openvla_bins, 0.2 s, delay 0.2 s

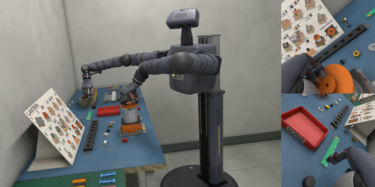R -360 29 1821, 9 96 26, 17 24 -96, 96, tips 15 -10 124, 23 99 126, 6 103 125, -10 40 66, -22 39 59. L -63 64 1346, 9 96 28, 99 -11 6, 19, tips 17 -23 107, 17 -69 108, 6 -45 63, -10 -43 56, -22 -42 51. Base. Camera 555, -9 -96 -26

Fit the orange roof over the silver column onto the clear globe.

128 128 128 128 128 128 255 128 128 128 128 128 128 128 128 128 128 128 128 128 128 128 128 132 129 128 128 128 9 128 128 128 128 128 128 128 128 128 128 128 128 128 128 128 128 128 128
